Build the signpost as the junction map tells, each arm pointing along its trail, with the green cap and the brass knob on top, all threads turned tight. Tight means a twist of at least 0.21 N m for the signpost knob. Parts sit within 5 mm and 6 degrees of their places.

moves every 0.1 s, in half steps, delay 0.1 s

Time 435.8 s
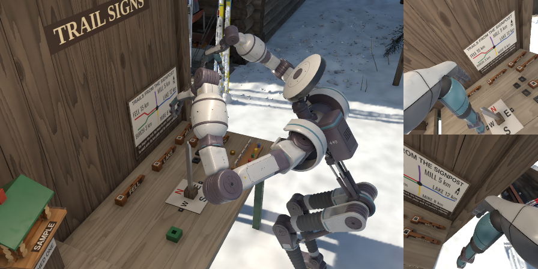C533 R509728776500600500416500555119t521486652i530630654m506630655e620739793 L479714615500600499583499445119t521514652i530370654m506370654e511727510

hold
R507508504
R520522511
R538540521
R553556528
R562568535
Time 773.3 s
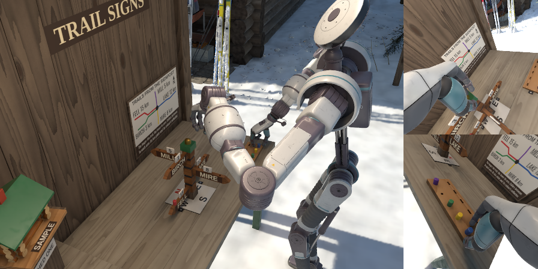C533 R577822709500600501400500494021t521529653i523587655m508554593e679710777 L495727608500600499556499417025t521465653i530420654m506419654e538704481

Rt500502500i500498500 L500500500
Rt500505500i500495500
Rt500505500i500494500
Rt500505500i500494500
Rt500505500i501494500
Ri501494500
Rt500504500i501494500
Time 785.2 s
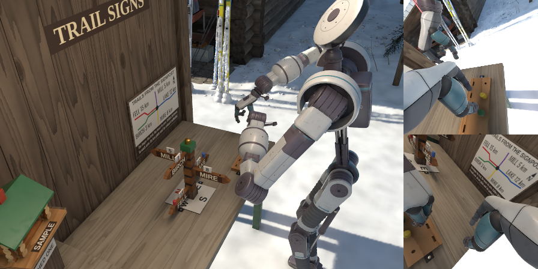C533 R555795735500600500400500493021t522529653i522588655m509554593e680699779 L569809694500600498510498400021t521471653i522413655m509446593e547773559

L515536516502504500500
R500500500 L505520505
L502504502502502498500
hold
hold
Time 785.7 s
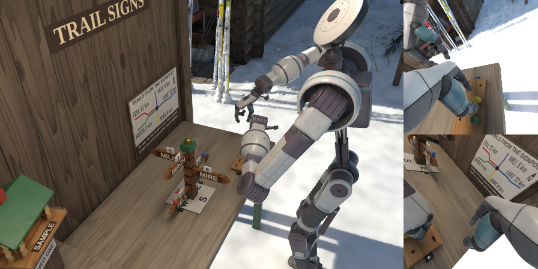C533 R555794735500600500400500493021t522529653i522588655m509554593e680699779 L571813697500600499507499400021t521471653i522413655m509446593e548774560

hold
L500506498
L502514498
L502522498
L500524498500498500500
L498524498
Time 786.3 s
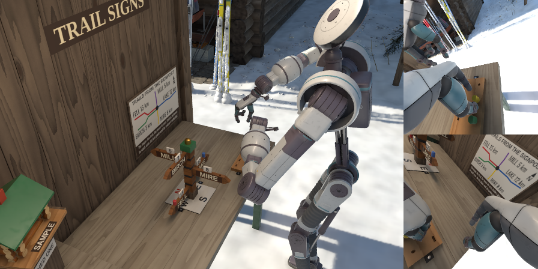C533 R555795735500600500400500493021t522529653i522588655m509554593e680699780 L571816696500600499507499400021t521471653i522413655m509446593e549775559

L500522500
L500518500
L500514500
hold
hold
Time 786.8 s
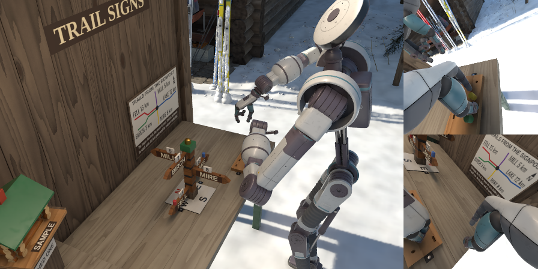C533 R555794735500600500400500493021t522529653i522588655m509554593e680699780 L571821696500600499508499400021t521471653i522413655m509446593e551776558

hold
Lt500496500i500503500
Lt500494500i500504500
Li500505500
Lt500495500i500505500
Lt500496500i501505500
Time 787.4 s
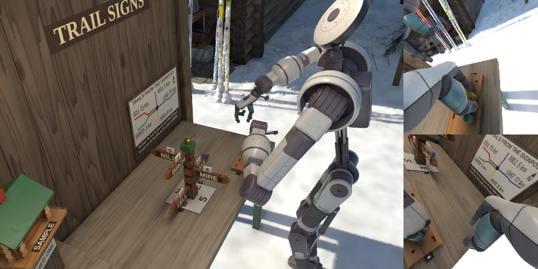C533 R555794735500600500400500493021t522529653i522588655m509554593e680699780 L571821696500600499508499400013t521465653i523418655m509446593e551776558

Lt500496500i501505500
Lt500496500i501505500
Lt500495500i500505500
Lt500495500i500505500
Lt500498500i500502500
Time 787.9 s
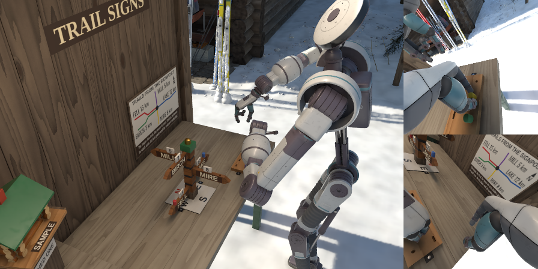C533 R555794735500600500400500493021t522529653i522588655m509554593e680699780 L571821696500600499508499400005t522460654i524424655m509446593e551776558

Lt500495498i501505498m500500499
Lt501490497i502510497m500500496
Lt501486495i502514495
Li502513496m500500496
L500498500i502513496m500500496
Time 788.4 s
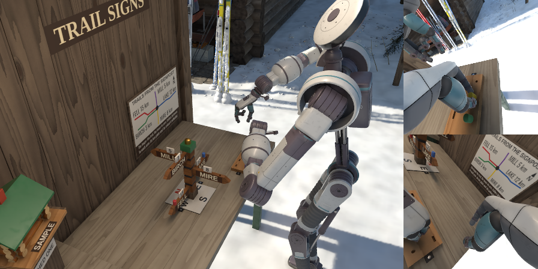C533 R555795735500600500400500493021t522529653i522588655m509554593e680699780 L571821696500600499508499400002t521458653i524426655m509446589e551776558

L500492500m500500496
L500480500m500500496
L500470500
L495462493m500500496
L489456477
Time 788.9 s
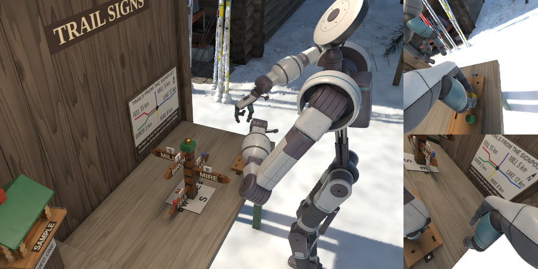C533 R555794735500600500400500493021t522529653i522588655m509554593e680699780 L571817696500600500508500400002t521458653i524426655m509445584e549775559

L475452455t502487497m500500496
L462450434
L452448421m500499497e462456424
L452450415e461450417
L452450415
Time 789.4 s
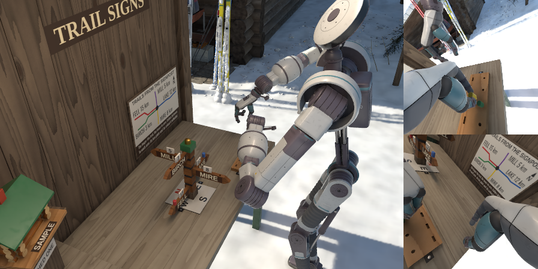C533 R555794735500600500400500493021t522529653i522588655m509554593e680699779 L563804682500600500508500400002t521458653i524425655m509445579e542767543

L452454415
L450454415
L450456413
L450458413
L448458412
